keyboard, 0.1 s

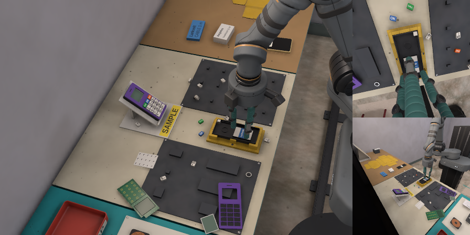R 128 987 795, -1 100 1, -19 -1 98, 44. Camera 1830, -5 76 65, 100 7 0

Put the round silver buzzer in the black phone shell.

> r1
